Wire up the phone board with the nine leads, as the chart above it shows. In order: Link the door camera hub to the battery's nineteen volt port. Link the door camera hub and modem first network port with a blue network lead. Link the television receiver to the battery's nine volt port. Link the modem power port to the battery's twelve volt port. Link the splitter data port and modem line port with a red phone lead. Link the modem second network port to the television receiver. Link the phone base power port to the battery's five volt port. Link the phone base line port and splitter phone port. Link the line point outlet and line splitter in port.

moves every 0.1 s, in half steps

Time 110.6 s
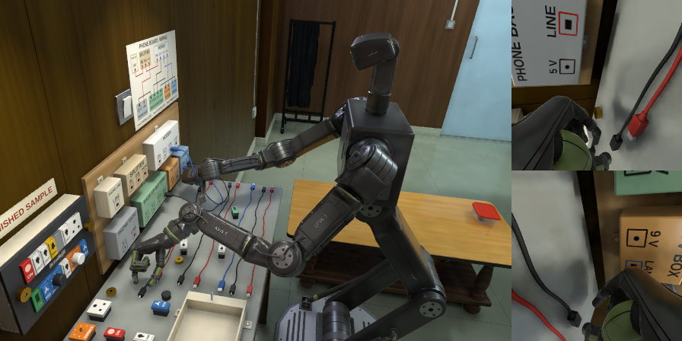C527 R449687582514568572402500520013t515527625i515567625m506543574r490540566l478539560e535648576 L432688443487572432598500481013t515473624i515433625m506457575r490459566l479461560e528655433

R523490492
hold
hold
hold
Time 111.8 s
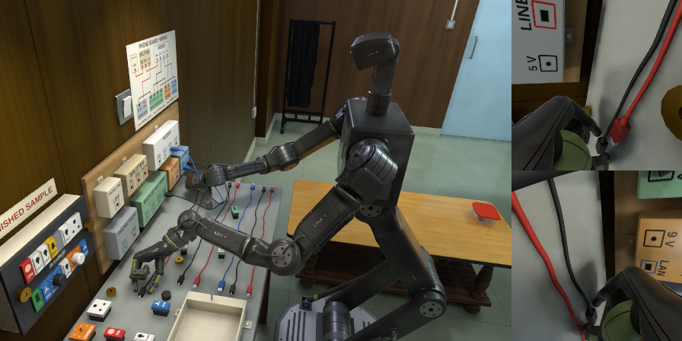C527 R451693581510567573401500514013t515527625i515567625m506543574r490540566l478539560e539652577 L431694442490571431599500485013t515473624i515433625m506457575r490459566l479461560e528656436

hold
Rt500506500i500495500 Lt501496500i500505500
hold
Rt500506500i500494500 Lt501495500i501506500
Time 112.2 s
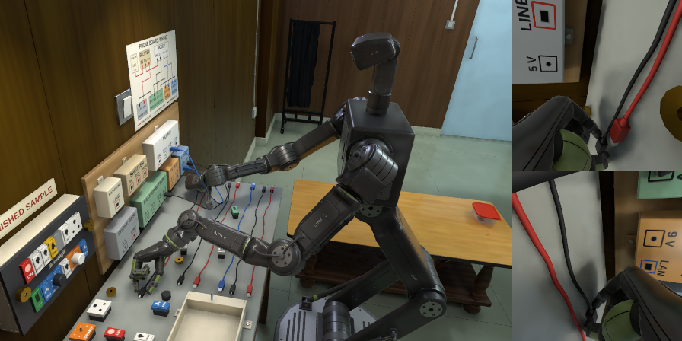C527 R451693581510567573401500514007t515532625i515564626m506543574r490540566l478539560e539652577 L431694442489571431599500485009t514471624i515437626m506457575r490459566l479461560e528656436

Rt500506500i501493500 Lt501496500i501506500
Rt500505500i501493500 Lt501496500i501506500
Rt500505499i501492499 Lt500496500i501507499
Rr500500499 Lt500496500i501508499
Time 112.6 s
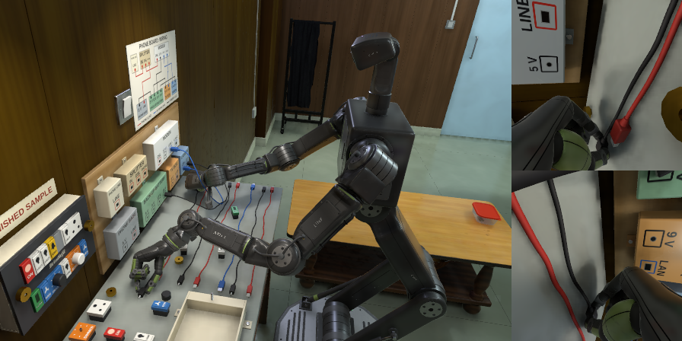C527 R451693581510567573401500514002t515535625i515561627m506543574r490540566l478539560e539652577 L431694443489571431599501485003t515467625i516441626m506457575r490459566l479461560e528656436

Rt501509497i502489496m501500499r500500498l501500498 Lt500498499i501506498
Rt502514495i503484494m501500497r500500497l501500497 Lt501492497i502510496m500500498r500500499l500499498
Rt502515495i503483494r500500497 Lt502487495i503515494m500500497r500500497l501500497
R504498501m500500497r500500497l501500497 Lt502485495m500500497l501500497
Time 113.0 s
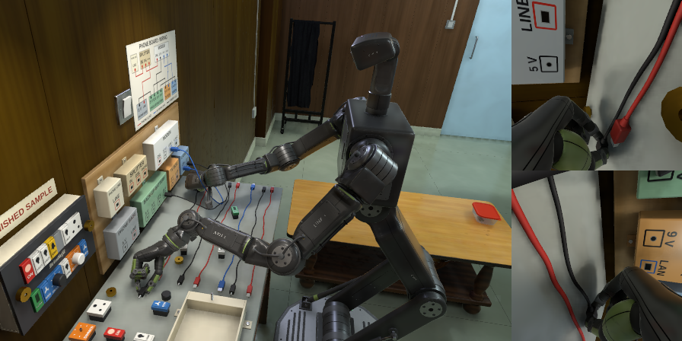C527 R451693581510567573401500514000t515536624i516560626m507543571r490540563l479539557e539652577 L431694442489571431599501485002t515466624i516442626m506456572r490459564l479461558e528656436

R504492501m500500497r500500497 L503492501m500500497r500500497l501499497
R503482501t501512496i502485495m500500497r500500497l501500498 L503482503t501487496i502515495m500500497r500500497l501500497
R499470498t501508498i502490497m500500497r500500497l500500498 L503468503t501489497i501513496m500500497l500500498
R501464497t501507498i502492498m500500497l500500498 L504462505t501493498i501508497m500500497r500500497l500500498
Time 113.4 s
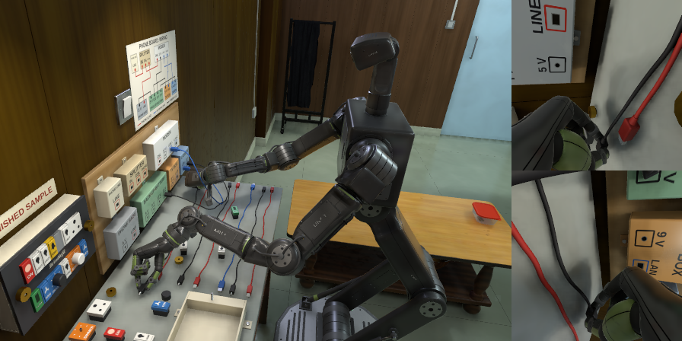C527 R451689581510567573401500514001t515535625i516560626m507543568r490540560l479539554e538652578 L431690443489571431599500485002t515466624i516443626m507456569r490460560l479461555e527655436

R503474497m500500497r500501498l500501498 L504472505t501494499i501506498m500500497l500500498
Rm500501498 Lm500500497l500499498
Ri500491497l500501499 Lr499499499
Rr499502499 Lm500499498
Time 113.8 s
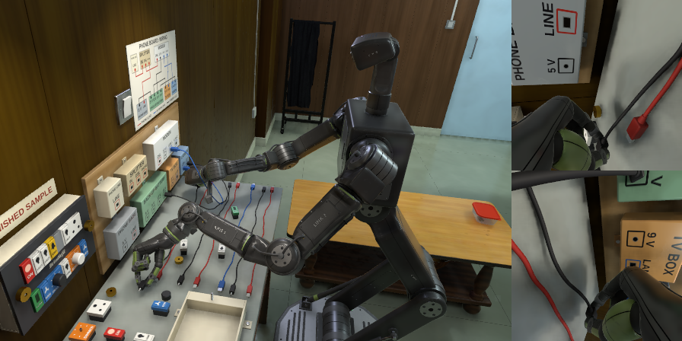C527 R451687580510567573401500514002t515535625i516560626m507544565r490541558l479540553e538651578 L432688443490571431599500485003t515467624i516442626m507456566r490459559l479460553e527655435

hold
hold
R503496501
Re507510483
Re513520470
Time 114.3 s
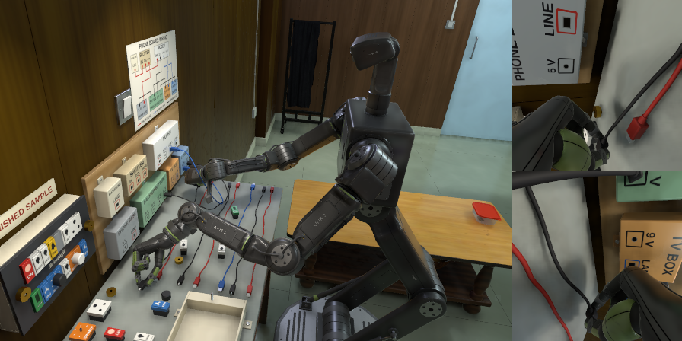C527 R451687580510567573401500514002t515535625i515560626m507544565r490542558l478541553e538652577 L431688443489571431599500485003t515467624i516442626m507455565r490459558l479460553e527655435

Re516520465
R503498501500498500500e513516464
Re513514464
hold
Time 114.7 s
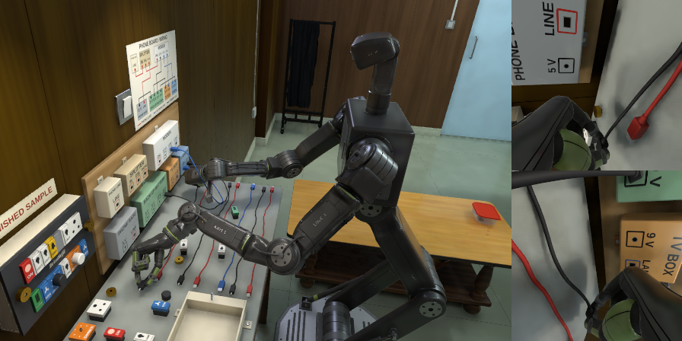C527 R451687581510568573401500513002t515535625i515560626m507544565r490542558l478541553e542656570 L431688443489571431599500485003t515467624i516442626m507455565r490459558l479460553e527655436

hold
hold
R504486501 L504484501
R509472501 L508468499
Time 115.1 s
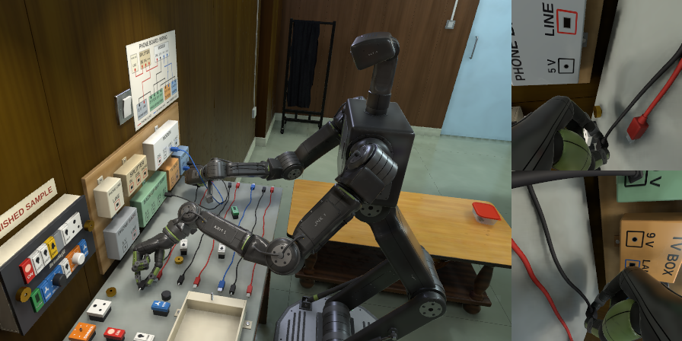C527 R452687581510567573401500513002t515535625i515560626m507544565r490542558l478541553e542657569 L432688443490571431599500485003t515467624i516442626m507455565r490459558l479460553e527655435

R513452500e492494521 L513446500
R517438501e489486537 L517428501500502500500
R522430501500494500500t501509497e493490536 L523418505499508498500
R524432503498488501500t502511497i502490497m500500499 L527418510499512498500
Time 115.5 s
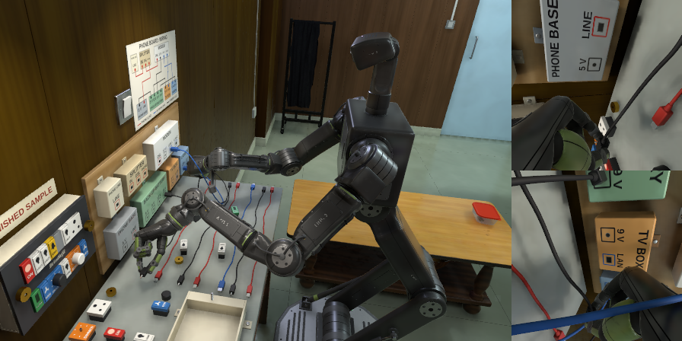C527 R455674580508567574401500511002t515535625i515560626m507544565r490542558l478541553e541656575 L434674443488571431599500483003t515467624i516442626m507455565r490459558l479460553e527652431

R525442504498480501500t501509497i501491497r500501499l500501499 L529430518500520500500t502492498i501507498r500499500
R524454509500474500500t501508498i501492498 L528442522500528500500t502491497i501508497r500499499l500499500
R523466511500470500500 L530454526500534500500t502493498i501506498
R521472512500466500500r500500501l501500501e523506558 L529460530500538500500t501494498
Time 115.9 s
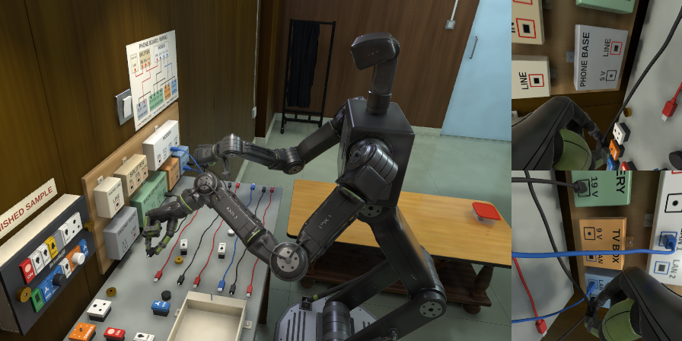C527 R459664581494568573400499493002t515535625i515560626m507544564r490543557l478542552e546659584 L440661448475572435593500464003t516466624i516442626m507455565r490458558l478459552e529650424

R522474510500464500500m500500501e525502561 L529462530500538500500t500493498i501507498
R522476510500464500500i502491497 L527464531499538498500
R515482506498464501500 L523468537499538498500t500492497i501509497
R506492500498464501500i501491497 L517472545502538499500t501494498i501507498
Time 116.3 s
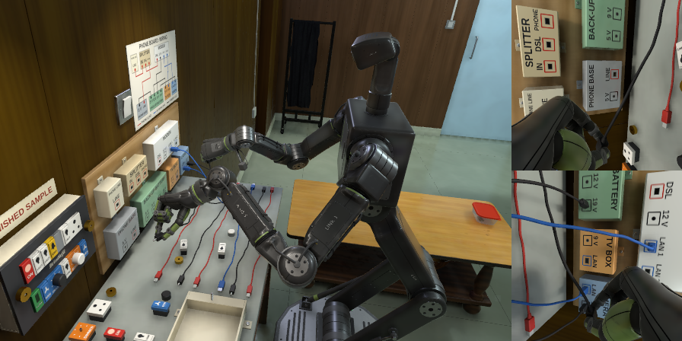C527 R462659582474568569406499466002t515535625i516560626m507544565r490543558l479542553e552659596 L444654455457572445579500439003t516466624i516442626m507455565r490458558l478459552e532647418

R496506493500464500500 L509478558502538499500
R487516487500464500500 L501484567502538499500
R482526483498464501500 L495492575500538500500t500494498
R477532480499464503500t501509497 L492494578500538500500
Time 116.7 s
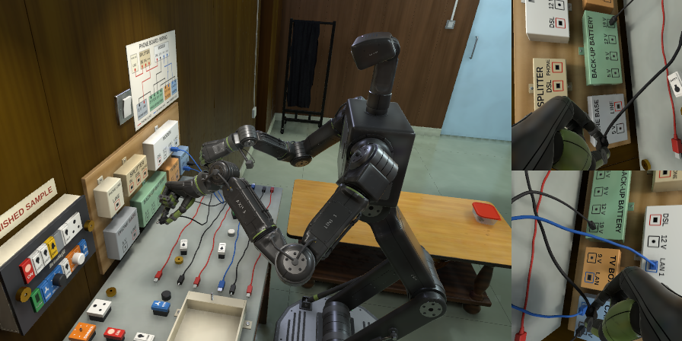C527 R458663579457567560418499442002t515535625i515560626m507544565r490543558l479542553e556659602 L444651469444572459559500419003t516466624i516442626m507455565r490458558l478459552e530646419

R475534477498462501500t501510497i502490497m500500499r500500499l500500499 L493494580502540499500
R473532477498462501500t501512496i502488496 L492494578502538499500t500493498i501507498
R473528477499464503500t501513496i502487496m500501498r500500498 L490496579502538499500t500492498i501509497
R475528477501464502500t501514495i502485495l500500499 L490500579500538500500t500493499i501507498m500500499l500500499
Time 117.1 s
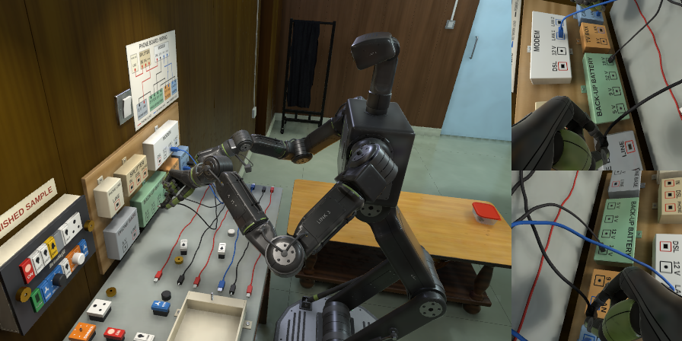C527 R452670574442567546437499422002t515536624i516560626m507545564r490543557l478542552e556658606 L441651487435573477533500406003t516466624i516442626m507455565r490458558l478459552e524644425

R477520476500464500500t502515494i503484494 L491512575500538500500
R479510473498464501500 L492528572502538499500t501494498
R482498472498466501500t502515495 L490548566502536499500t501492498i501508498l501500500
R484490470498468501500t501513496i501487495 L489562563502534499500t501494498i501507498
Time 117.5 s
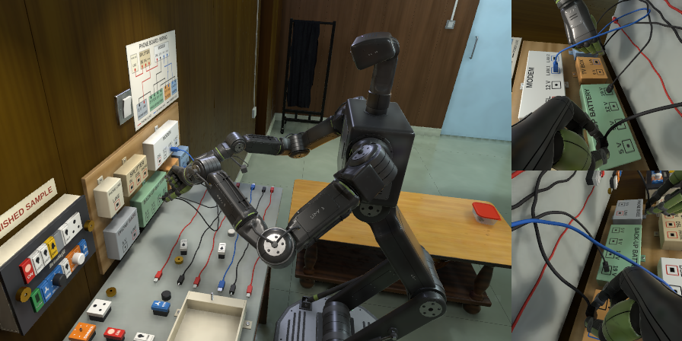C527 R446673567432567529460499409002t515536624i517559626m507545563r490543556l478542551e553653609 L439657504432573496506500400003t515466624i516442626m507455564r490458557l478459552e520645431

R482486472498472501500t501511497i501488496 L488570552503530501500t501492498i501508498
R482490477499476503500t501508498i501493498 L487570542501524502500t501491497i502510497r500499499
R484498484501484502500m500499501 L485560530500516500500t501489496i502511496m500500499
R486506490500490500500r500500501l501500501 L485544520500510500500t501491497i501509497l500500499
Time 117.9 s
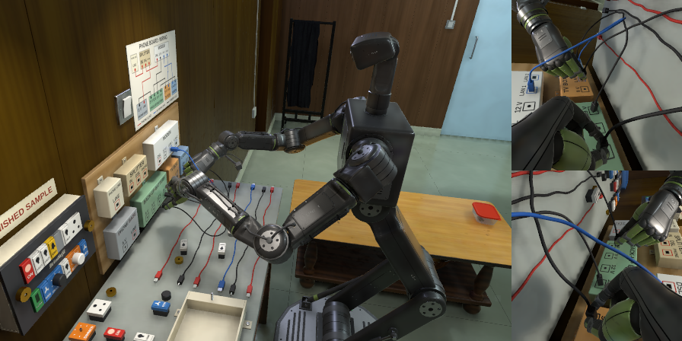C527 R442672562427567517476498403002t515535624i516560626m507545563r490543556l478542551e548648608 L435672514433573509488501401002t515466624i516442626m507455564r490457557l479459552e519647439

R489506497i501492498 L491528509t501492498i501508497
R494506500 L494514502t501494498i501506498l500500501
L498504501m500500501r500500501
Lm500500502
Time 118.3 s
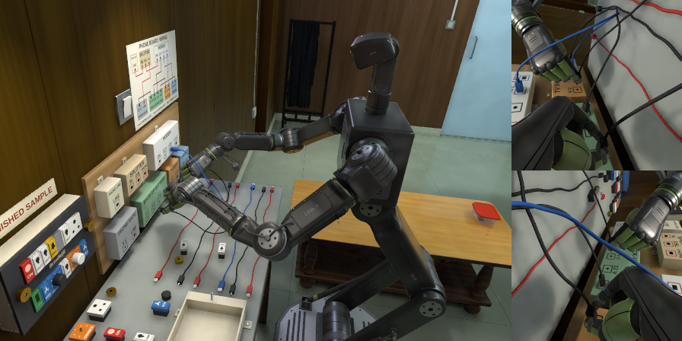C527 R440674562427567515478498403002t515536624i516560626m507544564r490542557l479542552e547647607 L433677515433573510486501401003t515467624i516442626m507455563r490457557l478459552e519648441

Lr500501501
hold
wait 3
R501498497 L503498497
hold
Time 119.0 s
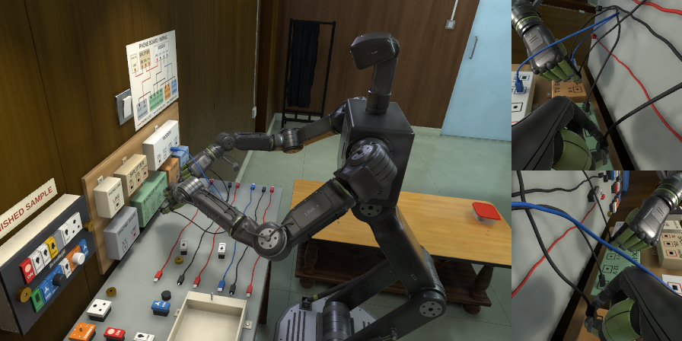C527 R440674561427567515478498403002t515536624i516560626m507544564r490542557l479542552e547648607 L433677515433573510486501401003t516467624i516442626m507455565r490458558l478459552e519648441

R502496499 L502498499
hold
hold
R498498501500496500500 L496496501503504501500
R492496501499494498500 L492496501
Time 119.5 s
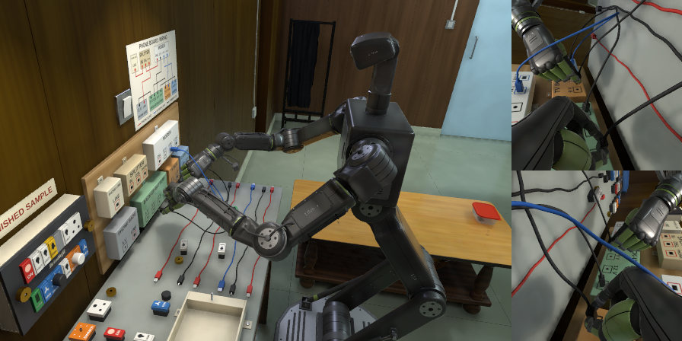C527 R439674562427567515478498402002t515536624i516560626m507544564r490543557l479542552e546647607 L433677515433573511485502401003t516467624i516442626m507455565r490458558l478459552e519648441

R489496499501494497500 L488496502503504501500
R490498501501494497500 L488498502502504499500
R492498503 L488498502500504500500
R492496503 L492498503
